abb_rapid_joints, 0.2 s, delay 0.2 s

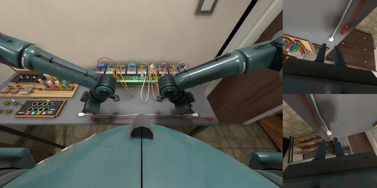R joints 98 27 -121 120 84 -105 6, 339 -229 64, 0 -67 -74, 100 -5 4, 24. L joints 104 30 -129 122 83 -99 4, 342 260 65, 1 67 -74, -100 -4 -5, 24. Torso joints 374. Base. Head 0 52. Camera 105 0 475, 62 0 -79, 0 -100 0
T_ROB_R: MoveAbsJ [97.5,27.4,-120.6,119.9,84.0,-105.5,6.4], vmax, fine, tool0;
T_ROB_R: g_MoveTo 23.6;
T_ROB_L: MoveAbsJ [104.2,30.1,-128.8,122.4,83.1,-99.2,3.6], vmax, fine, tool0;
T_ROB_L: g_MoveTo 23.5;
Set_torso [373.8];
Set_base [0.0,0.0,0.0];
Set_head [0.1,51.9];

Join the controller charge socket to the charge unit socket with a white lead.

T_ROB_R: MoveAbsJ [96.0,24.3,-122.6,117.4,83.6,-105.5,4.1], vmax, fine, tool0;
T_ROB_L: MoveAbsJ [101.8,27.4,-130.5,120.8,82.2,-99.9,1.6], vmax, fine, tool0;
Set_torso [377.2];
Set_base [-0.1,0.0,0.0];
